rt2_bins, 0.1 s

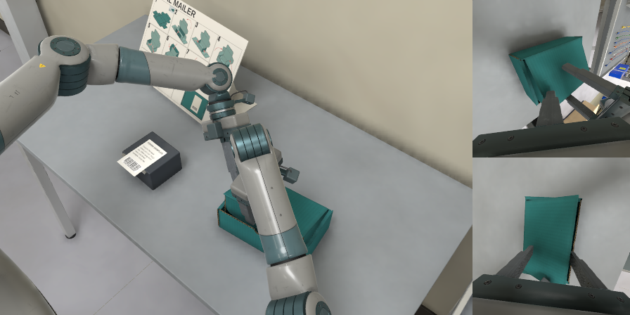R 643 19 117, 21 1 -98, -98 -5 -21, 92. L 641 91 135, -36 -59 -72, 7 -79 61, 0. Base. Camera 101 -368 1038, 50 43 -75, 65 -76 -1

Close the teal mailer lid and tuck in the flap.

0 123 127 125 129 136 133 85 128 128 128 128 128 128 255 128 128 128
